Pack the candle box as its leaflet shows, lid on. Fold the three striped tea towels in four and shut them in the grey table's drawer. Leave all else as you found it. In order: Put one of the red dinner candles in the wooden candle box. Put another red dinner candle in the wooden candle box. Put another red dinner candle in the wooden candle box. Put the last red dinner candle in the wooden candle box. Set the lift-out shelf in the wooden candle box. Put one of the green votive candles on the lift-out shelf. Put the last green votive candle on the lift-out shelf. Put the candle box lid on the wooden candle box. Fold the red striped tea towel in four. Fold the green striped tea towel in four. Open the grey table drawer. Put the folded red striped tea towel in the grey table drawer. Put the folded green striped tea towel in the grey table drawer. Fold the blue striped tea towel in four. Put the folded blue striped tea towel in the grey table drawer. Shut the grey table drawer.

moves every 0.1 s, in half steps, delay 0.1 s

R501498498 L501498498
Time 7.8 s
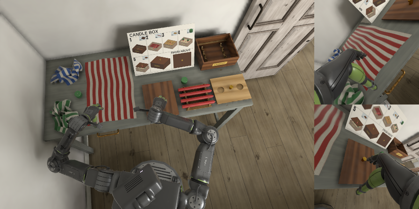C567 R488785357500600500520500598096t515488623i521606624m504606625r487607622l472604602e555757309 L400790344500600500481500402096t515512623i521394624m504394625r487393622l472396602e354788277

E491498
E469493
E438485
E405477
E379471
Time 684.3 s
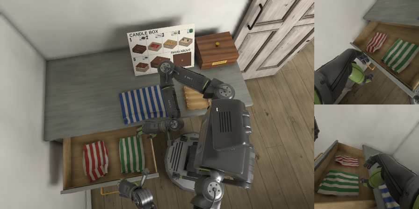C567 R470784316461590480408463511041t515519624i524575625m506575626r490540566l478539560e508734401 L456784255506600507598496479044t515482624i524423625m506423625r490460566l479461559e507728178

R493498566506482490500e567466575 L516500589500498502500
R495498566506482490500t501497500i500502500m500502500 L516498591t500502500i500498500m500499500
R493500568506482490500 L516500591i500499500m500499500
R493500568508482490500t500498500i500502500m500502500 L516500591t500502500i500499500m500498500e423488583
R493498566508484490500 L516500589i500499500e432486589
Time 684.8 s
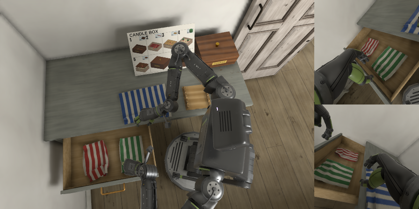C567 R468784335474595480404472492047t515516624i524577625m506578626r490540566l478539560e527726420 L459784280505600507598497480048t515485624i524421625m506421625r490460566l479461559e484725198

R495498564506484490500t500498500i500502500m500502499 L516498589500500502500t500502500i500498500m500498500e438490595
R493498564506482490500i500502500 L514498590e446492598
R493500566506482490500t500498500i500502500m500502500 L514500592502498502500t500502500i500498500
R493500564508482490500i500502500 L516500589m500499500
R493498564508482490500t500498500i500502500m500502500e530476509 L516500589t500502500i500498500m500498500
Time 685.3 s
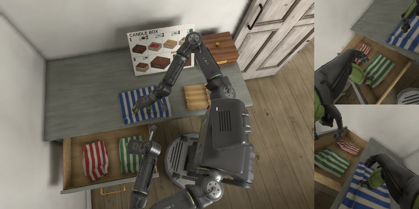C567 R466785354487598483405483475052t515513624i524580625m506580625r490540566l478539560e542717426 L463785306504600508598498481053t515487624i524419625m506419625r490460566l479461559e470723226

R493498564508482490500t500498500e526490509 L514500588500500502500
R493500564508482490500t500497500i500502500m500502500e522506509 L514500590t500502500i500498500m500498500
R493500564508482490500t500498500e520522511 L516500587
R495500562508482490500t500498500i500503500m500502500e512522507 L516498587502500502500t500502500i500498500m500498500
R496506558506482490500m500502500 L514500588i500499500m500499500
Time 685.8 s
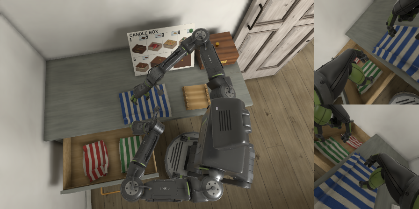C567 R464785373499599488409494459057t515510624i524583625m506583625r490540566l478539560e548719429 L466785331503600508598499481058t515489624i524417625m506417625r490460566l479461559e467724253

R496512556506484492500t500497500i500503500m500503500 L514506586502500502500t500503500i500498500m500498500
R496520554504490496500 L513518582e515514583
R500528552t500497500i500502500m500502500 L513528576t500503500i500497500m500497500e519520579
R502530546 L513534568i500498500e519546567
R502528538m500501500 L510532558e518566549
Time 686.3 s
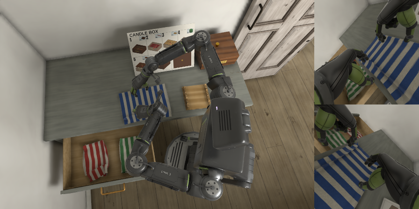C567 R463791389505600491413500451064t515507624i524586625m506586625r490540566l478539560e550725430 L469790355502600508598499481064t515493624i524414625m506414625r490460566l479461559e471731275

R503520524m500501500 L508524538e515556533
R502510512 L503512520e511534520
R502504504 L502506506
hold
R502496498
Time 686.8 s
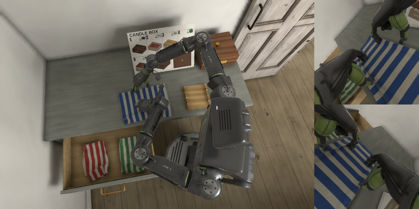C567 R463796394505600492413500451065t515506624i524587625m506587625r490540566l478539560e551726431 L470795363502600508598500481065t515493624i524413625m506413625r490460566l479461559e473739280

hold
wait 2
R500498496 L500498496
R500496494 L500498494
L500498494
hold
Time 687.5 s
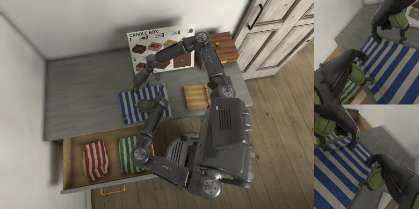C567 R463795394505600492413500451065t515506624i524587625m506587625r490540566l478539560e551726431 L470795362502600509598500481065t515493624i524413625m506413625r490460566l479461559e473739279

hold
R502498498
R502500498 L502500498
R502504498 L500504498e502516500
R500512498 L500510500e504526502
R500518498 L500516500e506534502
R502522498 L500522500e508540502
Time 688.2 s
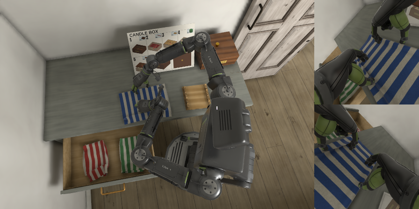C567 R463798394505600492413500451065t515506624i524587625m506587625r490540566l478539560e550727430 L470797362502600508598500481065t515493624i524413625m506413625r490460566l479461559e474744279

R502522498500500500500 L500526498502500500500e508540500
R500526498 L500526498e508534500
R500524498 L500526500e510536502
R502522496 L500522500e510532502
R502520498 L500518500e508526500
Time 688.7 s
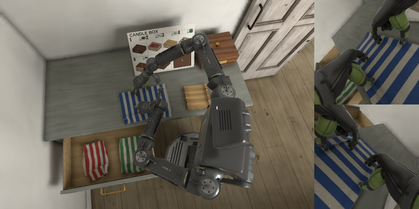C567 R463805394505600491413500451065t515506624i524587625m506587625r490540566l478539560e548730430 L469805363502600509598500481065t515493624i524413625m506413625r490460566l479461559e476754278

R502512498500500500500 L500512498
R502508500 L502508498
Lm500499501
hold
Rm499501501
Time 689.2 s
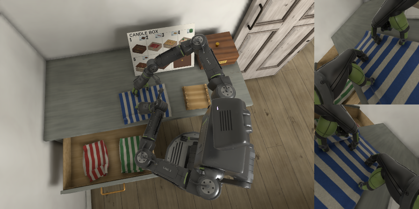C567 R462807394504600491413499451065t515506624i524587625m507587624r490540566l478539560e548731430 L469807363501600509598501481065t515494624i524413625m506413624r490460566l479461559e476756278

L502506498500500498500
Rt500501500m499500501 Lt501497500i500501500m500500501
Rt500506500i500497500m499497501r500500499l500500499 Lt501498500m500501501
R504504498t500512500i499494500m499495500r500500497l501501498 L502504498m500500501
Rt501521498i499490499m499490499l501500497 Lt500490500i500505500m500505500r500500499
Rt502527496i499487499m500485498r500500497l501501497 Lt501482499i499509500m500509500r500500497l500500498
R504504500500500498500t501519497i500489499r500500497 L504504498502500498500t501473496i499514499m500513498
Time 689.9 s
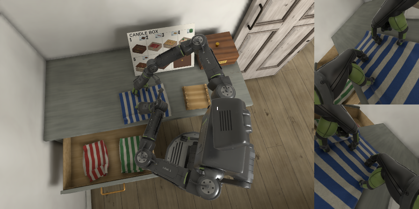C567 R462807394504600491413499451044t516520624i523579625m506580624r490540563l479539557e547731430 L469807363501600510598501481057t515488624i524417625m506415624r490460566l479461559e476756278

Rt500508499m500492500l500500498 Lt502476495i499513498m499514498r500500497l501500497
Rt499496501i500499500m499498501r500500499l501500500 Lt501488498i500509499m499511499r500500497
R504502500500500498500t499487502i500505501m499503502r500500502l500500502 Lt500499501l500500498
R504502500t499483502i500508501m500506502r500501504l500499504 Lt499506502i500500501m500502501r500500499l500499500
Rt499487502i500505501m500504502r500500504 L502502496t499513503i500496501m500498502r500500502l500500502
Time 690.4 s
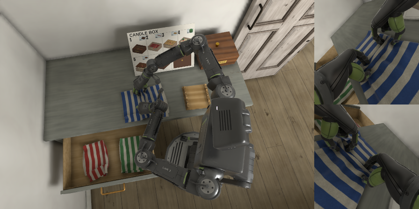C567 R462807393505599490413499450032t516526623i523573625m506573623r490540563l479540556e548731430 L469807363501599511598501481021t517465622i523431624m506428623r490460561l479460555e476756278

Rt499490501m500504502l500500502 Lt499516503i501493501m500495502l500502503
Rt499496501i501499500m499502502 Lt499512502i501495501m500497502r500500502l500501503
Ri500498500 Lt499508501r500500502
Ri500499499 L500504498t499504500i500502500m500499501r500500502
Rt501511499i499495500m500497500r500500499 Ll500500501
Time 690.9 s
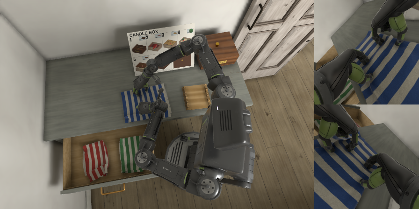C567 R463807393505599490413499450043t515516625i524575625m506574625r490540566l479539559e547731430 L469807363501599511598501481039t515480624i524425626m507427625r490460565l479461559e476756278

R504506498t502521496i499491499m500493499r500500497l500500497 Lt499500500i500501500
R504506498500502498500t502530492i499487498m500488497l501500497 L502504498502500498500t500491499i499504499m500502500
R504504498t502525492i499487497m499487497r500500497 Lt501482497i499508499m499506499r500499498l501499498
R504502500500500498500t501513496m499490498r500500497l501501498 Lt502473493i499512497m499511497r500500497
Rt500500501i500496500m500495500l500500498 Lt502476492i499512497m499513497r500500497l501499497
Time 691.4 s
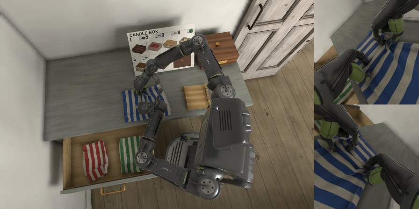C567 R463807393505599490413500451003t517544618i522563623m506562622r490540562l479540556e547731430 L469807364502599512598500481017t516464622i523433624m506432623r490460564l479460558e476756278

Rt499496502i500498500m500499501r500500497l500500498 Li499510497m499511497r500500497
R504500498t499495502l500500498 Lt500494499i499507499m500506499r500500497l500500498
Rt499494502i500501500m500501501r499500500l500501500 Lt500500501i500505500m500503500r500500497l500500498
Rt499490504i501505502m500505503r499500507l500499506 L502500498t500501501r500500497l500500498
R502500498500500498500t499489504i501503502m500504503r500500505l500499504 Lt499501501m500503500l500499498
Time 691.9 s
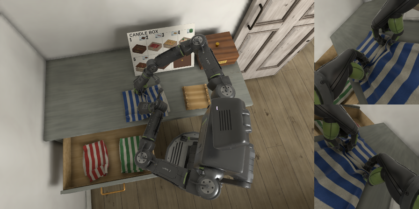C567 R463807393505599490413499451011t516537622i523563624m506562623r490540561l479540555e547731430 L469807364502599512598500481001t517455619i523439624m506440623r490460559l479460554e476756278

Rt499494502i501500501m500502503r500500505l500499504 Lt499502502i500503500m500502501r500499498l500499498
Rt500506499m500499501r500501501l500500501 Lt499502502m500501501r500499498l500499498
Rt501515496i499494498m500495499r500501498l500501498 Lt499498501i499504500m500502500l500499498
R504504498t502521493i499491497m500493497r500500497l501501497 Lt500495499i499505499m500503499r499499499
Rt502519493i499490497m499492497r500500497 Lt500493498i499505499m500504499
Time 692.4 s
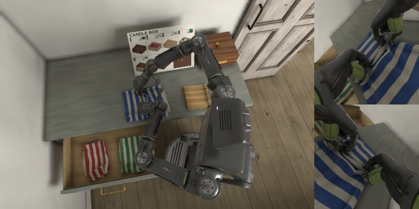C567 R463807393506599489413500451003t516542622i523561624m506559623r490541563l478540557e547731430 L469807364502599512598500481002t517458622i523440625m506441623r490459557l478458551e476756278

Rt502517493i499490497m499492497r500500497l501501498 L502502498502500500500t500492497i499507498m500505499r499498499
Rt502518492m499491497r500500497l500500498 Lt500490496i499508498m500506498
R504502498498500498500t502519491i498489496m500490496l500500498 Lt501485493i499511496m500509496
Rt502520491r500500497l500500498 Lt501483492i498511496m500509496
Ri498488496l500501498 Lt501482492i498512496m499510496
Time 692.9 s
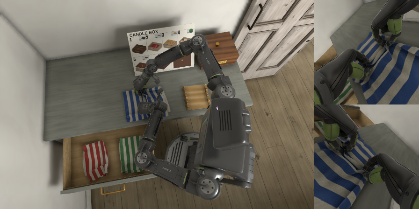C567 R463807393506599488413499451002t516542622i523560624m506559623r490540560l479540554e547731430 L469807364502599513598501481000t517457622i524442625m507443623r490457556l478458551e476756278

Rm499490496r500501497l500501498
Rl500501498 Lt501481491i498513495
Rm499489496 Lt501480491m500511495
Rr499501499l500501499 Li498513495
hold
Rt502521490r500502499 L502504498i498514495
hold
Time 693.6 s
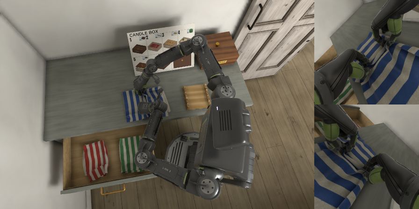C567 R463807393506599488413499451002t516542622i523560625m506558624r490543556l478542551e547731430 L469807364502599513598501481000t518457622i524442625m506444624r490457556l478458551e476756278

hold
Ri498487495 Lt500479490m498512495
hold
R504500498 L502500498
R504496498 L502498496
R504488498 L502490496
R502480498 L504480496t501478490
R502472498 L504472498
R502468498m499489495 L502470498i497514494
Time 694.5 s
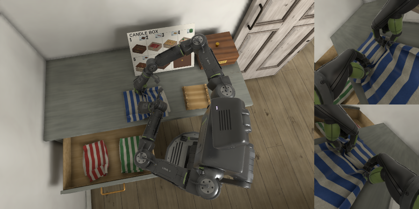C567 R463804393507599488413500451002t516542622i523559625m506558624r490543556l478542551e548730430 L469804364502599512598500481000t518457622i524442625m506445624r490457556l478458551e476755278

R502468498 L502470498m500511494
R500470498m500489495 L500470498
R500472498t503522490 L500472498
R502476496 L502476498t500478489
R502482496 L502482498
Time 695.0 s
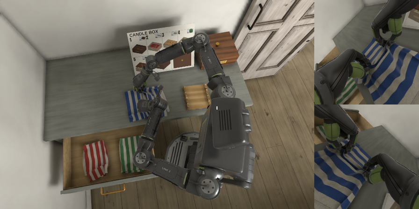C567 R463797393507599488413500451002t516542622i523559625m507558624r490543556l478542551e550728430 L469797364502599512598500481000t518456623i525443625m507447623r490457556l478458551e475752278

R500488498m499488495 L502488498
hold
R502496498
Rm499488494
hold
Rt502523489
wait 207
L502500498i496514495
L502502498t499485493i497510496m499505497r500500502l501501501
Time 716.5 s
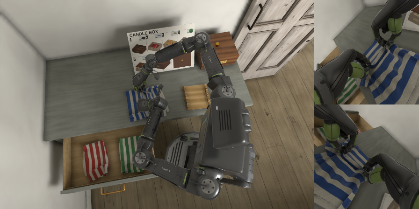C567 R463795393507599488413500451002t516542623i523559625m507558625r490543556l478542551e550727430 L469795364502599512598500481000t518456623i525443625m507447623r490457556l478458551e475751278

L502504498t498501499i499501499m499496500r501503503l501501504
L502504498t497510502i500497500m500491502r500502508l500501505
L502504496t497520502i500488500m500483502r500501505l500501504
L502504496t498515502i500492501m500491502r500500503
L502502496t499514500i500489500m500489500r500500502l500500502
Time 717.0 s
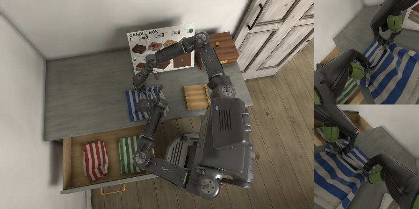C567 R463795393507599488413500451002t516542623i523559625m507558625r490543556l478542551e550727430 L469797364502599512598500481019t515469624i524436625m506435625r490459563l478460556e475752278

L502500496t500507500m500494500r500500502l500500502
Lr500500502
Lr500500502
Ll501501501
hold
Lt500501500i500499500m500499500
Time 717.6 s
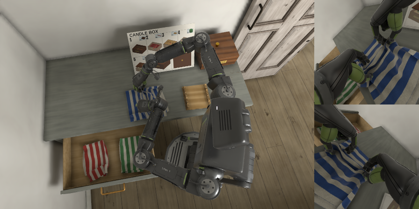C567 R463795393507599488413500451002t516542623i523559625m507558625r490543556l478542551e550727430 L469797363502599512598500481037t515479624i524428625m506427625r490460566l479461559e475753278

L502500498
L502504498t500503500i500497500m500497500e500496502
L502508498
L500512498t500504500i500496500m500496500
L502518498
L502520498
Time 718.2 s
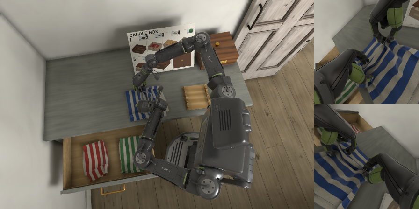C567 R463795393507599488413500451002t516542623i523559625m507558625r490543556l478542551e550727430 L469801364502599512598500481045t515483624i524423625m506423625r490460566l479461559e475753277

L502520498
L502520498
L502518498
L502514498
L502508498
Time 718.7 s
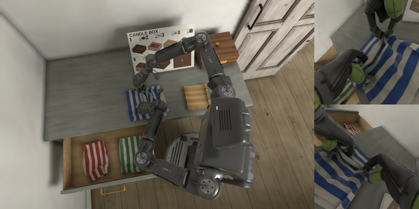C567 R463795393507599488413500451002t516542623i523559625m507558625r490543556l478542551e550727430 L469807364502599512598500481046t515484624i524423625m506423625r490460566l479461559e476757277

L502506498
hold
Lm500500501
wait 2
Lt500496500i500501500
Lt501488499i499505500m500504500r500500498l500500499
Lt501482497i499508499m500507499r500500497l500500497
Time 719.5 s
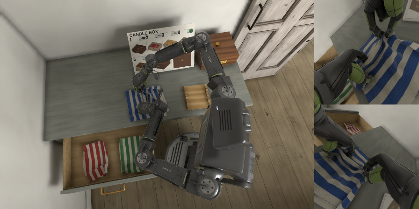C567 R463795393507599488413500451002t516542623i523559625m507558625r490543556l478542551e550727430 L469807364501599513598501481042t515480624i524424625m506424625r490460566l479461559e476757277

Lt501483497i499508499m500508499l501500497
Li500506499m500507499r500500497
Lt500498500i500503500m500504500r500500497l501499498
Lt500502501r500500498l500500499
Lt499507502i500498501m500499502r500500501l500500501
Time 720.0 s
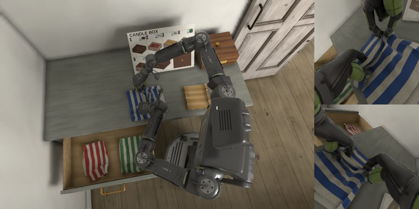C567 R463795393507599488413500451002t516542623i523559625m507558625r490543556l478542551e550727430 L469807364502599513598501481018t516466622i523433624m507432623r490460561l479460555e476757277

Lt499510502m500498502l500501502
L502502498t499510502i501497501m500497502r500500502l500501503
Lt500506502i501500501m500499502r500500502l500500502
Lt500504501r500500502l500500502
Lt500501501m500498502r500500502
Lt501491498i499504499m500502500r500500501
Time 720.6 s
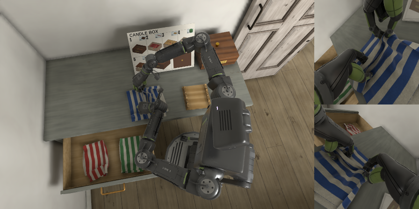C567 R463795393507599488413500451002t516542623i523559625m507558625r490543556l478542551e550727430 L469807364502599513598501481027t515474625i524431626m506433624r490460565l479461559e476757278

Lt501483496i499508498m500506499r500499498l501499498
Lt502477493i499511497m499509497r500500497
Lr500500497l501500497
Lt501494498m500504499r500500497l500500498
Lt500499500i500502500m500501501r500500497l500500498
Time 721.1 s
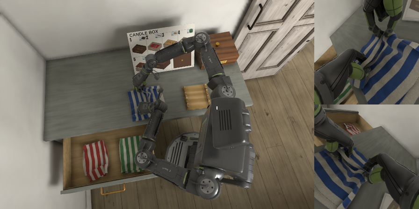C567 R463795393507599488413500451002t516542623i523559625m507558625r490543556l478542551e550727430 L469807364502599512598500481002t516457620i523440624m506440622r490460562l479461556e476757278

Lr500500497l500500498
Lt500497499i499504499m500502500r500500497l500499498
Lt500495499i499505499m500503500l500499498
Lt500493498i499506499m500504500r500499498l500499498
L502500498t501487495i499509498m500506498l500499498
Lt502484493i499510497m500508497r499499499
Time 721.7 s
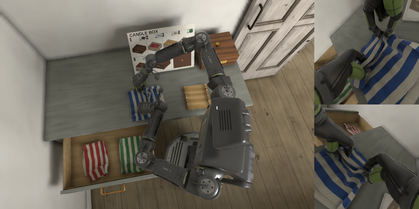C567 R463795393507599488413500451002t516542623i523559625m507558625r490543556l478542551e550727430 L469807364502599513598501481001t516457621i523441624m506442623r491459558l479459552e476757278

Lt502483492i499511496r499499499l500499499
Lt502482492m499509497
Li498511496r500499499
Lt502481492i498512496m499509496r500499499
L502502498m500510496
Lt502481491r500499499
Lt502480491i497513495
Lm499510495
hold
Li498514495
hold
Lt502480490m499511495
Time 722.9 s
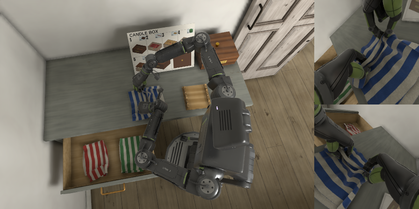C567 R463795393507599488413500451002t516542623i523559625m507558625r490543556l478542551e550727430 L469807364502599513598501481000t517456622i524442625m506443624r490457556l478458551e476757278

hold
Lt502479490
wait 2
L502500496
L502496496
L500490498
L500482498
L502476498
L502474496
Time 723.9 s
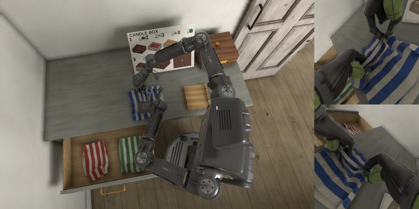C567 R463795393507599488413500451002t516542623i523559625m507558625r490543556l478542551e550727430 L469804364502599512598500481000t517457622i524442625m506443624r490457556l478458551e476756278

L502476496e496484504
L500480498e496484504
L500486498
L502490498
hold
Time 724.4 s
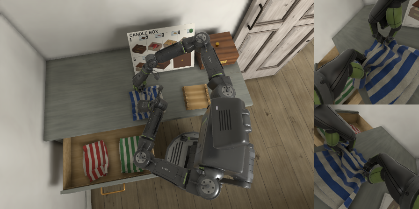C567 R463795393507599488413500451002t516542623i523559625m507558625r490543556l478542551e550727430 L469800364502599512598500481000t517457622i524442625m506443624r490457556l478458551e475753278

hold
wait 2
R502494498e496490498 L502494498
R502488498e502490500 L502488498
R500478496 L500480498
R502474498 L500472496
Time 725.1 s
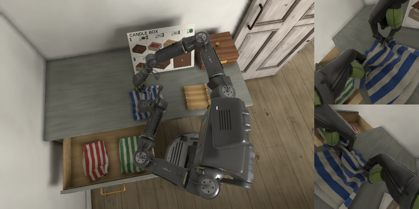C567 R463794393507599488413500451002t516542623i523559625m507558625r490543556l478542551e550726430 L469798364502599512598500481000t517457622i524442625m506443624r490457556l478458551e475752278

R502466500 L502466496
R502460500 L502464496
R502460498 L502462496e494468504
R502460498 L500462496e492454504
R502460498 L500462496e494462502
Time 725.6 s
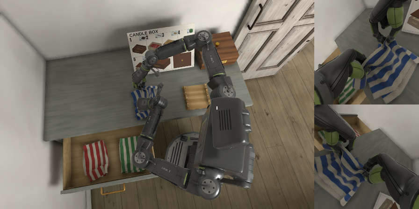C567 R463784393506599488413500451002t516542623i523559625m507558625r490543556l478542551e552723431 L469789364502599513598500481000t517457622i524442625m506443624r490457556l478458551e473744278

R502460498 L502462496e496472500
R500460496 L502462496e496464500
R500460496 L502462496e496454500
R502460498 L502462496e498460502
R502460498 L502462498e498464504
